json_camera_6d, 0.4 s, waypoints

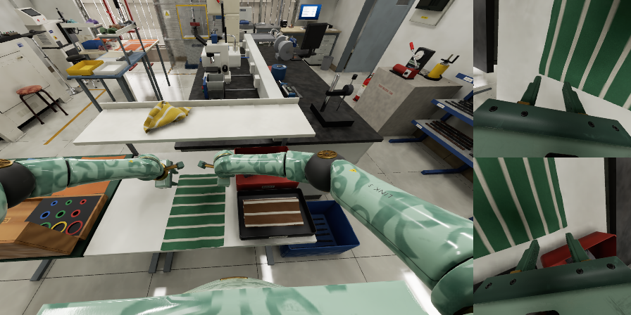R -64 90 714, -14 33 94, -2 -95 33, 53. L -287 97 736, 9 31 95, 7 95 -31, 43. Base. Head -3 48. Camera 687, 0 -67 -74
{"right": {"position": [-0.064, 0.090, 0.714], "rotation": [-0.991, -0.027, -0.135, -0.019, -0.945, 0.326], "gripper": 0.053}, "left": {"position": [-0.287, 0.097, 0.736], "rotation": [0.994, -0.097, -0.060, 0.073, 0.947, -0.313], "gripper": 0.043}, "base": [0.000, 0.000, 0.000], "head": [-0.051, 0.836]}

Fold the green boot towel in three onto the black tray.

{"right": {"position": [-0.062, 0.115, 0.684], "rotation": [-0.992, -0.024, -0.125, -0.030, -0.909, 0.415], "gripper": 0.050}, "left": {"position": [-0.284, 0.124, 0.688], "rotation": [0.995, -0.092, -0.049, 0.063, 0.908, -0.413], "gripper": 0.050}, "base": [0.000, 0.000, 0.000], "head": [-0.054, 0.838]}
